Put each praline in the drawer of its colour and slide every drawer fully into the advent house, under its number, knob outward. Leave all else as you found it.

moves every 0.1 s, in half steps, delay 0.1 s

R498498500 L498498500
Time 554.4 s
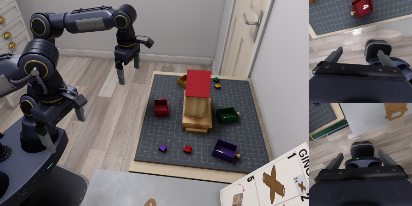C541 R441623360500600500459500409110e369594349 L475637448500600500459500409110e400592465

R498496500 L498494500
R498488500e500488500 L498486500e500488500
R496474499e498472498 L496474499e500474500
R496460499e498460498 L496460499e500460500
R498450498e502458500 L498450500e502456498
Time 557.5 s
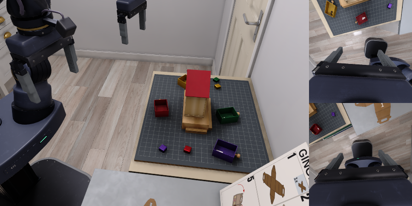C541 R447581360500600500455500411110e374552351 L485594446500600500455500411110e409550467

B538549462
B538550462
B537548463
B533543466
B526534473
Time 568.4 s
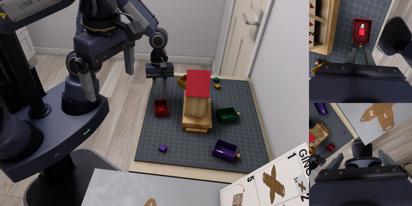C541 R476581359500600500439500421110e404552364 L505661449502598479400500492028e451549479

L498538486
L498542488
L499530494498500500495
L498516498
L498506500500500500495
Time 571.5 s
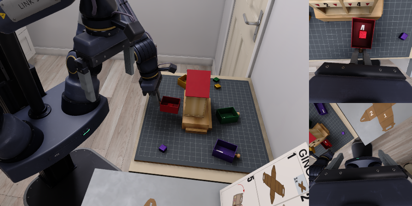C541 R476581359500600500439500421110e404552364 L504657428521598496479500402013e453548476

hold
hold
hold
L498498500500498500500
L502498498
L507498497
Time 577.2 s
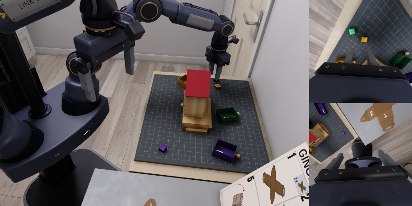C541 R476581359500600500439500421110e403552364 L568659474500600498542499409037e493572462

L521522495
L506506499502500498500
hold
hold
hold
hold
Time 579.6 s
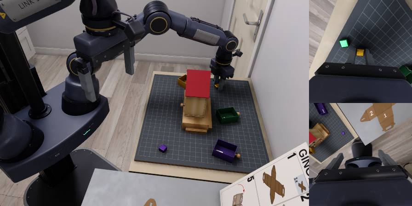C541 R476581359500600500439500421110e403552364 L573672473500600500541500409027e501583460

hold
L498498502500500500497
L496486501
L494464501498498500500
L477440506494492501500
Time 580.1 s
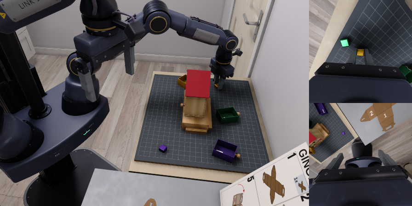C541 R476581359500600500439500421110e403552364 L572669474500600500541500409023e500582461

L446428517488482502500
L415430524486476500500
L395446521488478498500
L384466515494480499500
L385488509504480501500
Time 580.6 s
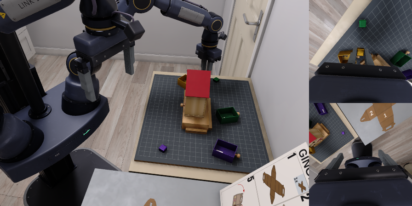C541 R476581360500600500439500421110e403552364 L554655478501600491555491417023e487566466

L406512504512482502500
L437532500516484503500
L470532499513490504500
L488518498
hold
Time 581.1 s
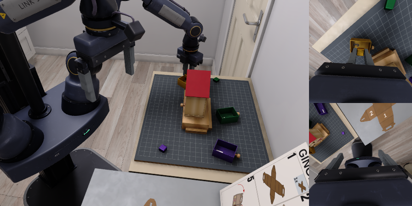C541 R476581359500600500439500421110e404552364 L538660479500600500566500425023e474556466

hold
L498526502
L498552500500498500500
L498554500
L498538500500500500508
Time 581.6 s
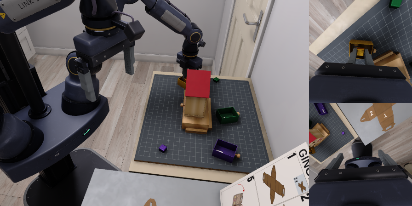C541 R476581359500600500439500421110e403552364 L538669479499600500567501425023e479559465

L496518499
L496506499
hold
L498498500
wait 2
L498464500
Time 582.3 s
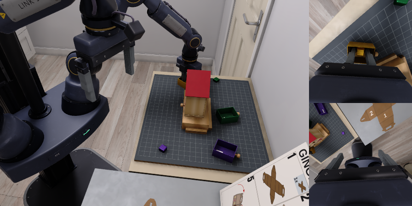C541 R476581359500600500439500421110e403552364 L537671479500600500566500425031e480560465

L498432500500494498500
L506406503501466494500
L513406504502436490497
L520436503499414492500
L523470498497402495500
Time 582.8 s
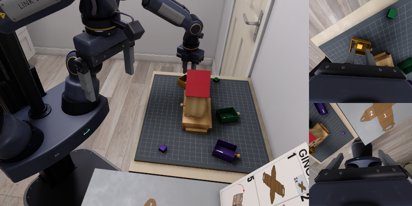C541 R476581359500600500439500421110e403552364 L540653479504600501586497449031e471554465

L522502488496398501500
L522518477497398506500
L518526463501400506500
L516528452505402507500
L512532453507420505500e536534429
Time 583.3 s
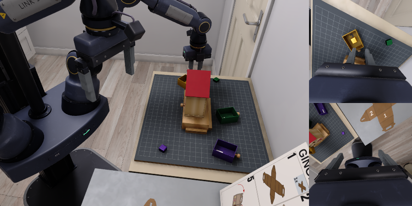C541 R476581359500600500439500421110e404552364 L545655475500600502596499528028e478559456

L508534465508442503500
L501522480504470501500
hold
L496498501500498500500
hold
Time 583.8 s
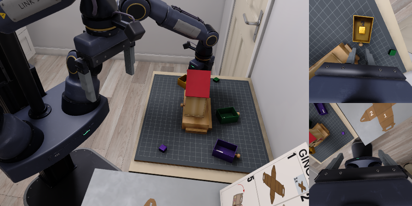C541 R476581359500600500439500421110e403552364 L547661467496600505575500566028e484564445

hold
L498498500
hold
L495510503
L490528509500502500500
L488538510
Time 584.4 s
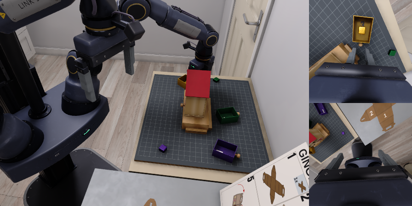C541 R476581359500600500439500421110e403552364 L547663468495600506575500567028e485565445

L493534507
L495524503500500500495
L498512500
L498502500500500498495
L496498499500500498495
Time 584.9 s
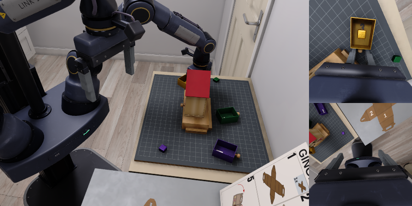C541 R476581359500600500439500421110e403552364 L546670469495600506575500566022e487567445

L496496499500500500495
L498498500500500500495
L498498500500500500495
L498498500500500500495
hold
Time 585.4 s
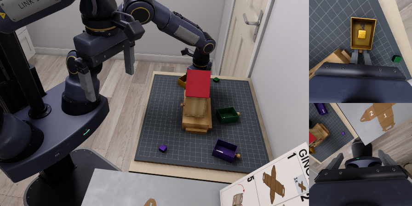C541 R476581359500600500439500421110e403552364 L546670469495600506575500566013e487567445

L498498500500500500496
L498498500500500500496
L498498500500500500504
L495486503500502500500
L494466509500506500500
L486448532500524500500
L473440562500552500500
L456442584500576500500
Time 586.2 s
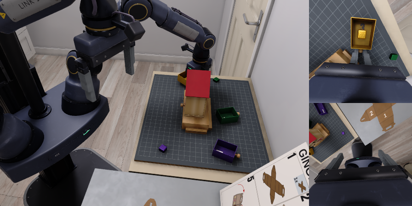C541 R476581359500600500439500421110e403552364 L545664472496600506580500560013e484564447

L443452586500590500500
L436464564500596500500
L431472535500598500500
L424478504500600500500
L421482473502600500500
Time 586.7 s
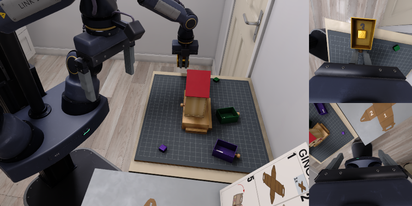C541 R476581360500600500439500421110e403552364 L531653489502600507599499486013e467552466

L421484442502600500500
L424484418500598502500
L429484401500596502500
L441482391500588502500
L453478383500584500500
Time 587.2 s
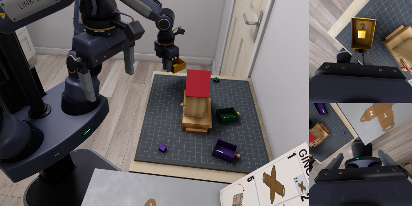C541 R476581359500600500439500421110e404552364 L511649471507600503545500411013e441549486

L468474379500578500500
L484478392500566502500
L505484420500544502500
L513488449498526500500
L508494477
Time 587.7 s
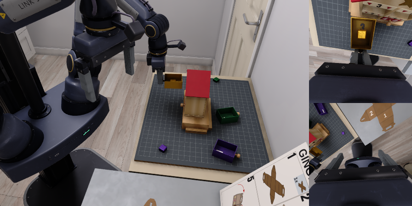C541 R476581359500600500439500421110e404552364 L507644445507600500489501401013e445548483

hold
hold
L498498500500500500500
hold
hold
hold
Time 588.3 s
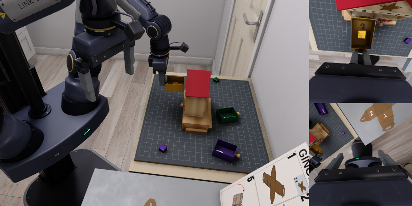C541 R476581359500600500439500421110e404552364 L508644444507600499486500401013e446548482

hold
L498500502
hold
hold
L498498500
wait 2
L502496498
L505496497500502500500
L507498497
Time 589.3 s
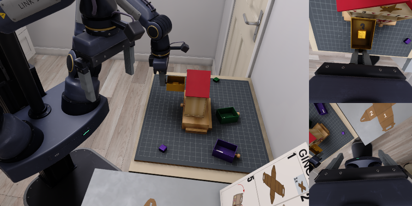C541 R476581359500600500439500421110e404552364 L508644444507600499486500401013e446548482

L508498499
L510498500
L510498500
L506498499
L500498498
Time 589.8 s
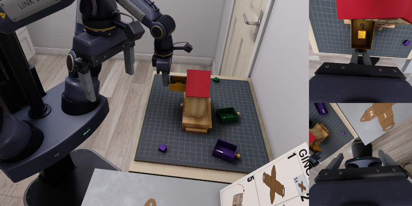C541 R476581359500600500439500421110e404552364 L511644443507600499486500401013e448548479

hold
hold
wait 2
L515498496500502500500
L529498495
L537500494502502500500
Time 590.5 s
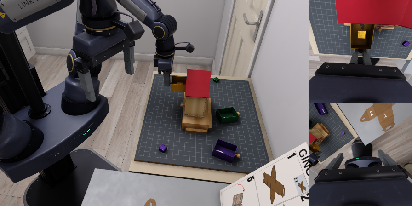C541 R476581360500600500439500421110e404552364 L513644443507600499485500401013e449548478

L533500495502500500510
L521498497
hold
hold
hold
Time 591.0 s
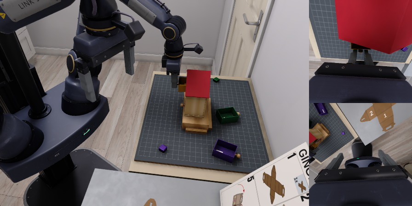C541 R476581359500600500439500421110e403552364 L519644442506600500485501401023e454548472

hold
L498498500498500498500
L504498499499500492500
L508498499498500486500
L511500498497500483500
L511500498497500481500
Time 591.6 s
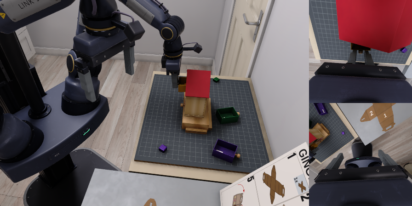C541 R476581359500600500439500421110e403552364 L521644442511599499485501401023e452548473

L512498498497498481500
L513498496497498481500
L512498498497500481500
L511498498497500481500
L511498498497500481500
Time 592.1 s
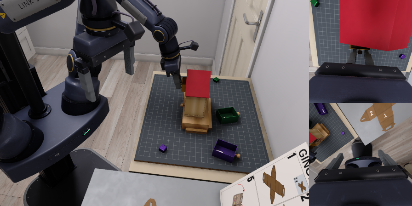C541 R476581359500600500439500421110e404552364 L524644441528596497486501401023e449548477

L512498498497500481500
L512498498497500481500
L511498498497498483500
L507500497498500488500
L505498497497500491500
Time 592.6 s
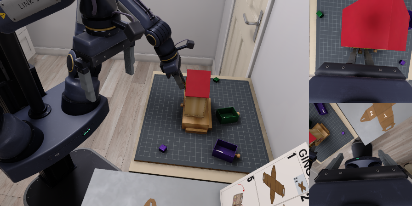C541 R476581359500600500439500421110e404552364 L528644441544590494487500401023e448548480

L500498498499500496500
hold
hold
R488516486 L473494502
R478536472500498498500 L448486497500500502540
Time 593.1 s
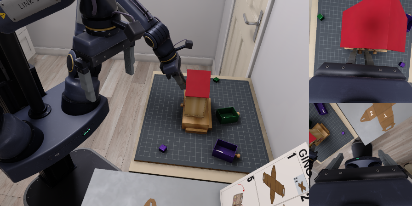C541 R476581359500600500439500421110e404552364 L529644441546589493486500401023e447548480

R465558458501498496500 L440468470501502504540
R458570448501496494500 L448452436503502507540
R455578440 L465444407504504511540
R453578439 L480444391506506515527
R453576439500500502500 L497452384509510520500
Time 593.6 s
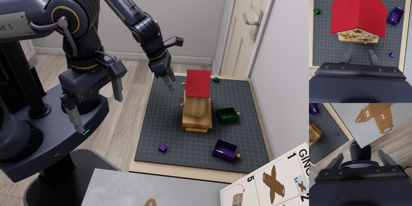C541 R467599347503600500441502419110e387548357 L517634426540591494484501401063e447548481

R455568442499502504500 L513466387510514522500
R464556451 L538490393512518526500
R473538465500504502500 L562516407514518527500
R485518483 L578542424510518524500
L586560437507518521500
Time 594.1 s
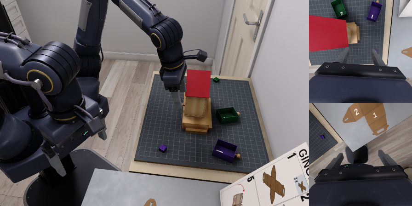C541 R459613335501600500440501420110e383548353 L524630401521598500472506404068e460549455

R498498502 L588572448503516519500
L587578452499514516500
L585582455498514514500
L579582463498512510500
L562574472497508506500
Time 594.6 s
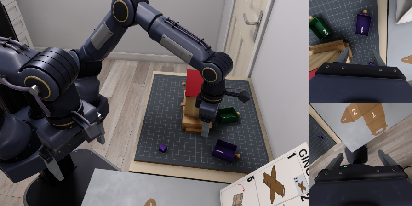C541 R458614334500600500439500421110e382548353 L548651385502600501456502410068e488574429

L541556483497504504500
L522528491
hold
L500498502
hold
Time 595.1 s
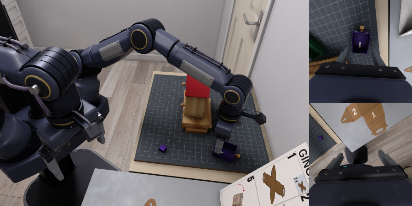C541 R458614334500600500439500421110e382548353 L556661382499600500454500411068e494583425

hold
hold
hold
R498498502
L498498500500502500500
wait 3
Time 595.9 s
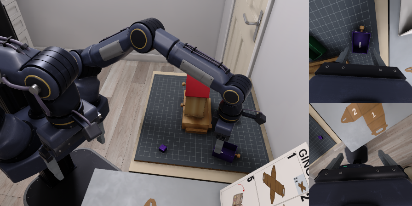C541 R458614334500600500439500421110e382548353 L556661382499600500453500412068e494583425

L500518502
L500538502498498498497
L497542504
L498530502
L498516502500500500497
